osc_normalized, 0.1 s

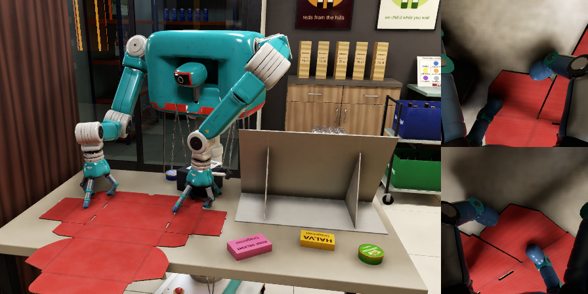R 446 -168 2, -3 7 -100, -25 96 8, 43, tips 0 -30 111, 95 0 110, 0 27 110, -95 0 110. L 353 145 1, -3 -8 -100, 37 93 -8, 43, tips 0 28 111, 91 0 113, 0 -28 111, -95 0 110. Base. Camera 1286 644 535, -86 -39 -31, -42 91 1

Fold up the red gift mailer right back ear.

[-0.041, -0.003, 0.000, -0.004, 0.000, -0.062, 0.32, 0.000, 0.000, 0.000, 0.000, 0.000, 0.000, 0.000, 0.000, 0.000, 0.000, 0.000, 0.000, 0.035, 0.014, 0.001, 0.000, 0.000, 0.000, 0.33, 0.000, 0.000, 0.000, 0.000, 0.000, 0.000, 0.000, 0.000, 0.000, 0.006, 0.000, 0.007, 0.000, 0.000, 0.000]
